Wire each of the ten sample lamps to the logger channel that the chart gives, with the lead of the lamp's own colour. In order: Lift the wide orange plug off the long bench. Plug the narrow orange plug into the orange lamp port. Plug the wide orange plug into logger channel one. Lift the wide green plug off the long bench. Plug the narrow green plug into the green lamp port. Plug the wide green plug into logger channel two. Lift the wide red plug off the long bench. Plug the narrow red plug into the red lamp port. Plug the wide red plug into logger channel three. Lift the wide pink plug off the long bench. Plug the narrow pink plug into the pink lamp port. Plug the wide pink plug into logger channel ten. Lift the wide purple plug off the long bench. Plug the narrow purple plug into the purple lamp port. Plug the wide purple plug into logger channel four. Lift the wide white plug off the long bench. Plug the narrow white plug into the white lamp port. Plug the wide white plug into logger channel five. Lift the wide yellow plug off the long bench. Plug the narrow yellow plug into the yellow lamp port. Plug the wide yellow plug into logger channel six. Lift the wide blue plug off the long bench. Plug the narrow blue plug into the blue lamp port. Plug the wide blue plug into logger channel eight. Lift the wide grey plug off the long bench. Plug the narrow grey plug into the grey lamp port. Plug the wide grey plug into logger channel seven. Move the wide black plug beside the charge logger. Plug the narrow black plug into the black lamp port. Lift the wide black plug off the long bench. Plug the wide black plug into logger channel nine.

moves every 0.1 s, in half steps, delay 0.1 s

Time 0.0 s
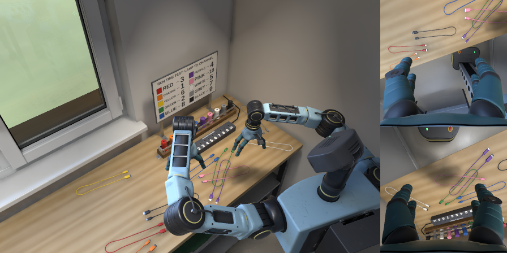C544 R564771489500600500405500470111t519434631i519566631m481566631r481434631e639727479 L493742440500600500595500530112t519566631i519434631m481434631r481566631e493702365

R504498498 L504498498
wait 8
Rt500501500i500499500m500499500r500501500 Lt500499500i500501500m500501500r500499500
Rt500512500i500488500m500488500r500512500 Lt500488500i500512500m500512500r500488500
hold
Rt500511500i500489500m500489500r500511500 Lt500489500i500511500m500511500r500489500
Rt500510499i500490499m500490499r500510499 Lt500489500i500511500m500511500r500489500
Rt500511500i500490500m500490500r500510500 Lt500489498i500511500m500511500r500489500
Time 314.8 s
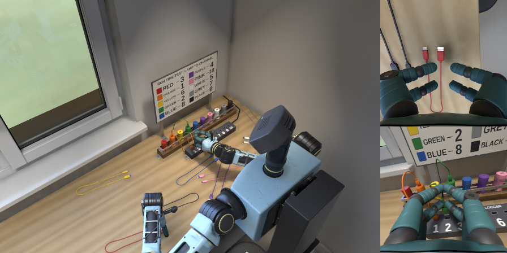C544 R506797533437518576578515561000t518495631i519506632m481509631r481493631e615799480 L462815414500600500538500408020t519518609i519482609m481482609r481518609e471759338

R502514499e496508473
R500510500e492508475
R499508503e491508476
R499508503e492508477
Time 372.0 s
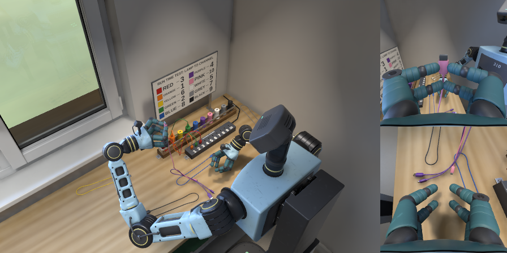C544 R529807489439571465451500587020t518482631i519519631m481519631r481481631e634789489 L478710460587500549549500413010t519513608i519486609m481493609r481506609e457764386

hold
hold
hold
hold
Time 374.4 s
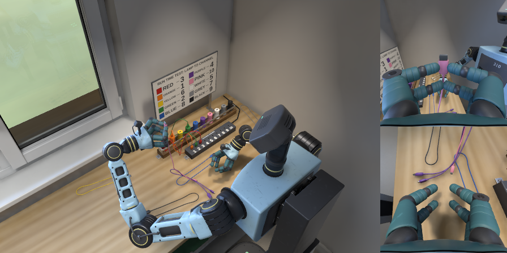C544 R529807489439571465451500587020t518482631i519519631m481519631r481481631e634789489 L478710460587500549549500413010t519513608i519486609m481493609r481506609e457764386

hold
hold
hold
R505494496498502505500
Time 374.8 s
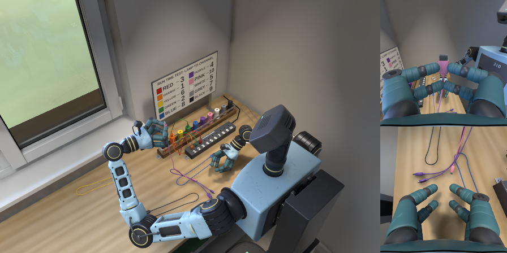C544 R529807489439571465451500587020t518482631i519519631m481519631r481481631e634789489 L478710460587500549549500413010t519513608i519486609m481493609r481506609e457764386

R506488495493504514500
R511476490487506528500
R515466489480510543500
R520458486474512552500
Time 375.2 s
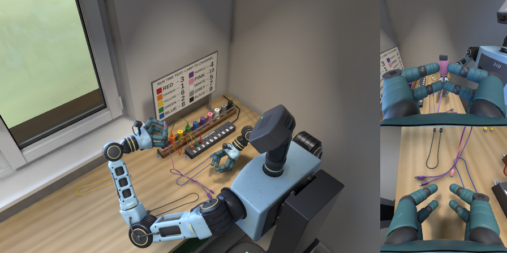C544 R530805488432564464453499588020t518482631i519519631m481519631r481481631e637789487 L478710460587500549549500413010t519513608i519486609m481493609r481506609e457764386

R522454485472514558500
R522454485472514558500
R520458486474514557500
R515466490478512546500
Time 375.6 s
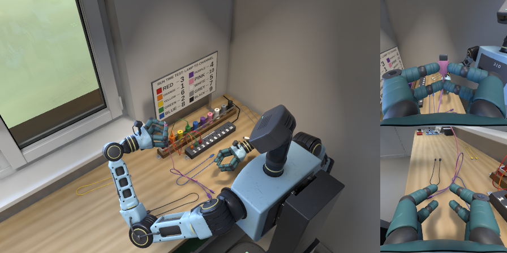C544 R532797486415535462459499591020t518482631i519519631m481519631r481481631e646790475 L478710460587500549549500413010t519513608i519486609m481493609r481506609e457764386

R513476494483510535500
R507486497491506522500
hold
hold
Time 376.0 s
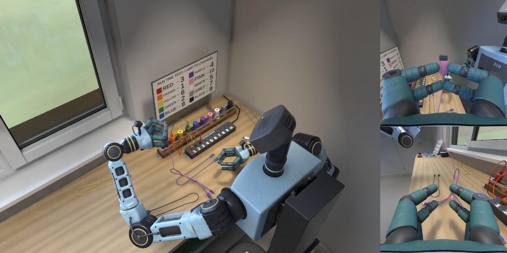C544 R534793485408516464463500593020t518482631i519519631m481519631r481481631e648791463 L478710460587500549549500413010t519513608i519486609m481493609r481506609e457764386

hold
hold
hold
hold
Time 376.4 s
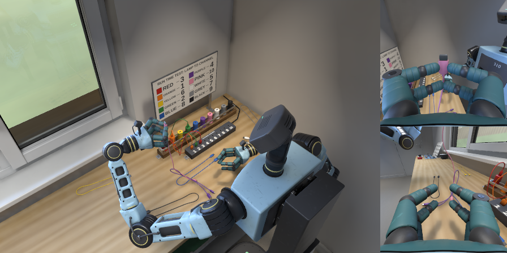C544 R534793485408514464464499593020t518482631i519519631m481519631r481481631e648791462 L478710460587500549549500413010t519513608i519486609m481493609r481506609e457764386

hold
hold
hold
hold
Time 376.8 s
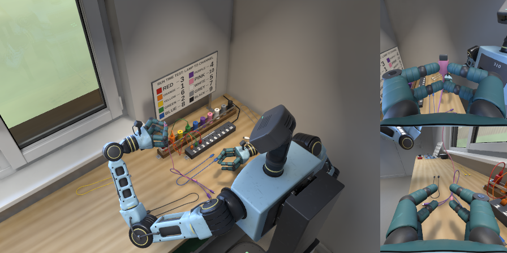C544 R534793485408514464464499593020t518482631i519519631m481519631r481481631e648791462 L478710460587500549549500413010t519513608i519486609m481493609r481506609e457764386

hold
hold
hold
hold
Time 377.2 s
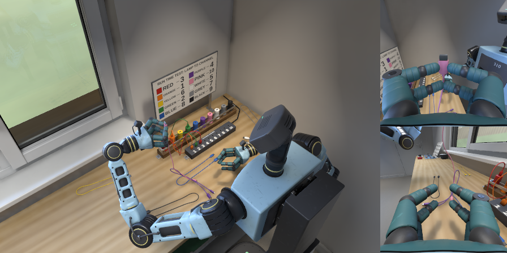C544 R534793485408514464464499593020t518482631i519519631m481519631r481481631e648791462 L478710460587500549549500413010t519513608i519486609m481493609r481506609e457764386

hold
hold
R499502494498492496500t500505500i500495500m500496500r500504500
R496506486500484491500
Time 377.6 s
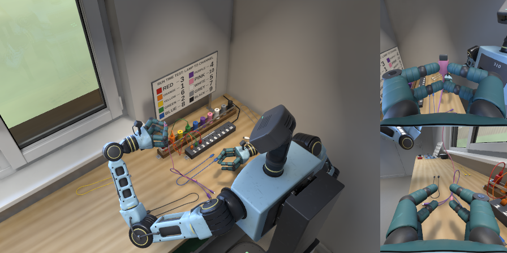C544 R534793485408514464464499593020t518482631i519519631m481519631r481481631e648791462 L478710460587500549549500413010t519513608i519486609m481493609r481506609e457764386

R485514472501468479500i500495500m500496500
R477522460507458468500t500505500i500495500m500496500r500504500
R472528449516454455500t500505500i500495500m500496500r500504500
R470532441525458446500i500495500m500496500r500504500e431498610
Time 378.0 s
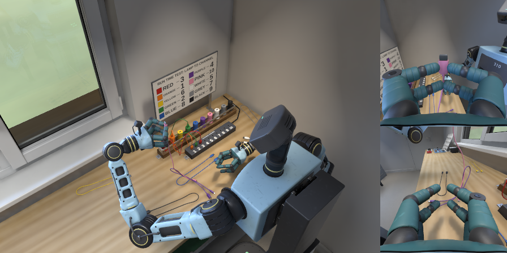C544 R531796480417524450449503586008t518488631i519513631m481514631r481486631e645792470 L478710460587500549549500413010t519513608i519486609m481493609r481506609e457764386

R470532437535470439500t500505500i500495500m500496500r500504500e420498598
R471532434545482437500t500505500i500495500m500496500r500504500e409500579
R473532438551498440500t500505500i500495500m500496500r500504500e404502559
R474528441555508448500m500496500r500504500e399508539
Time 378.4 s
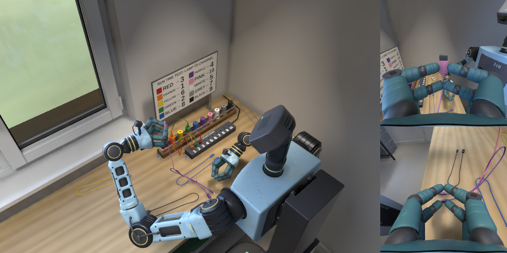C544 R526802470440557445437508577000t518493631i519508631m481510631r481490631e634792486 L478710460587500549549500413010t519513608i519486609m481493609r481506609e456764386

R479522455548514462500m500495500r500504500 L504500498
R485514467537514476500r500504500
R493506481523508487500t500505498i500493497m500496498r500503498
Ri500491497m500496498r500504498
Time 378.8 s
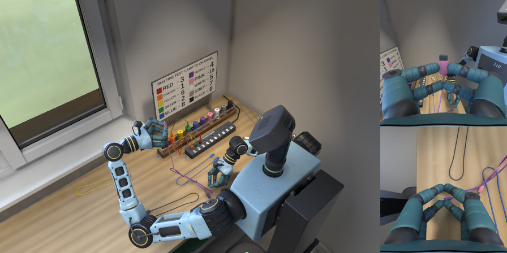C544 R523806463452580465443501582000t518494632i519507632m481507631r481493631e620793491 L478710460587500549549500413010t519513608i519486609m481493609r481506609e457764386

Ri500492497r500504498
Ri500492497m500496498
hold
hold
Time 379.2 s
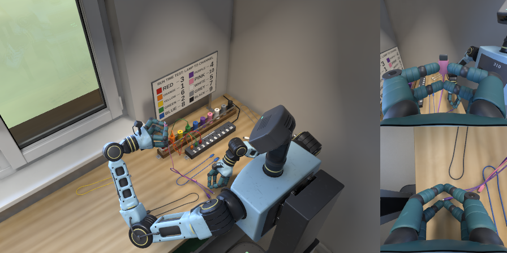C544 R523807463453582468443500582000t518495632i519507632m481506631r481493631e618793491 L478710460587500549549500413010t519513608i519486609m481493609r481506609e457764386

Rt500504498
Ri500493496
hold
Rt500503498
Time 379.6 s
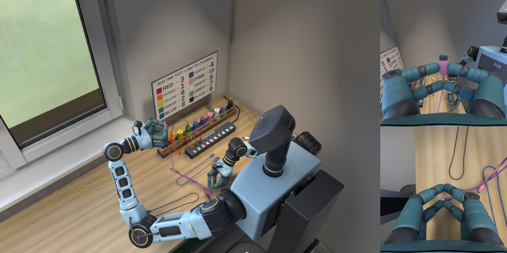C544 R523807463453582468443500582000t518495631i519507632m481506631r481493631e618793491 L478710460587500549549500413010t519513608i519486609m481493609r481506609e457764386

Ri500494497
hold
hold
R498504496
R495510494
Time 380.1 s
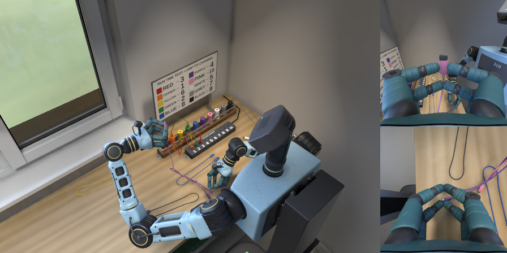C544 R523807463453582468443500582000t518494631i519506631m481506631r481493631e618793491 L478710460587500549549500413010t519513608i519486609m481493609r481506609e457764386

R488520488i500495497
R484528485t500503498
R484528485
R487522486t500502499i500495498
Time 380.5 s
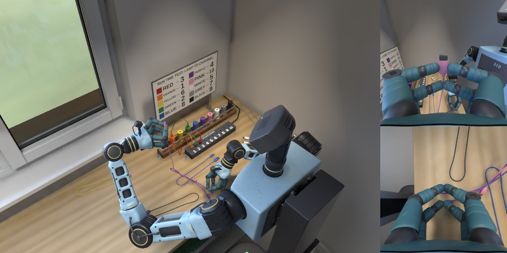C544 R521810461453582468443500582000t518494631i519507631m481506631r481493631e617794490 L478710460587500549549500413010t519513608i519486609m481493609r481506609e457764386

Rm500497498
hold
R501502497
hold
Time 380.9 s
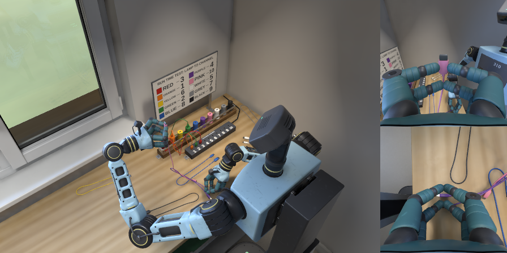C544 R519812460453582468443500582000t518494631i519507631m481506630r481493631e616795489 L478710460587500549549500413010t519513608i519486609m481493609r481506609e457764386

hold
Rt500502499i500496498
hold
R501498497506488504500t500498499i500501499m500500499r500499499
R501496493513472509500t500490500i500509500m500507500r500493500
R498494486527444520500t500485501i500515501m500512501r500488501
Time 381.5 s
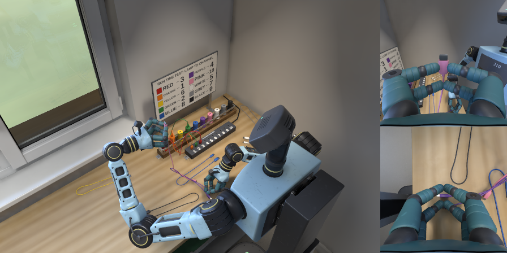C544 R519812460453582468441498581000t518493630i519507631m481507630r481493630e616795489 L478710460587500549549500413010t519513608i519486609m481493609r481506609e457764386

R497492479538418529500i500513501r500489501
R496492478548398537500t500493500
R498492477554386539500t500499500i500503500
R500494478555380541500
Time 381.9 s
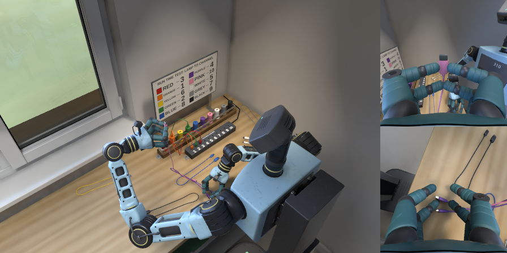C544 R518811457455582465415474546025t518479631i519520632m481518631r481482631e613792494 L478710460587500549549500413010t519513608i519486609m481493609r481506609e457764386

R502496481556378540500i500499500
R504498485555378541500t500501500
R503500488555376541500
R503500492554376539500
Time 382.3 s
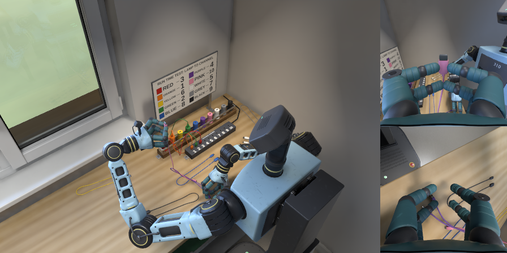C544 R518811454461585463416451476023t518480631i519520631m481519631r481481631e608786501 L478710460587500549549500413010t519513608i519486609m481493609r481506609e457764386

R504502494555376536500t500501500i500499500
R504502498554376534500
R503504501553374532500
R502504504552374531500
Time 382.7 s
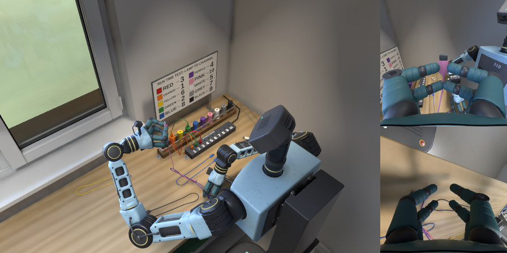C544 R519811453469588465463455418022t518481631i519519631m481519631r481481631e602780507 L478710460587500549549500413010t519513608i519486609m481493609r481506609e457765386

R501504506551372529500
R498504510550372527500
R497504512549372523500
R496504515547372520500
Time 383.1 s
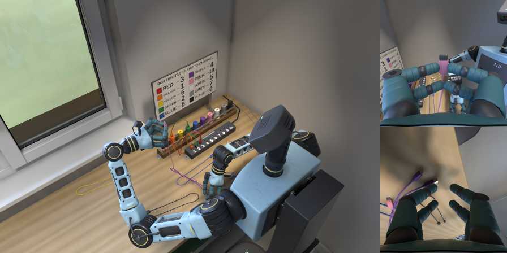C544 R518812454476593472532480407021t518481631i519519631m481519631r481481631e595773511 L478710460587500549549500413010t519513608i519486609m481493609r481506609e457765386

R496502515545372516500
R493502519545372512500
R493500519545370510500
R492500519544370504500
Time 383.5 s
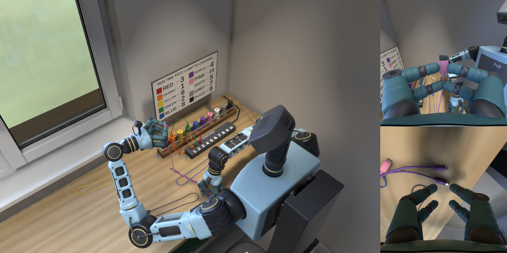C544 R517813457485597482586504449021t518481631i519519631m481519631r481481631e588766513 L478710460587500549549500413010t519513608i519486609m481493609r481506609e457765386

R491500522542372500500
R491498522542376496500
R491498524539382493500
R495498518531404492500
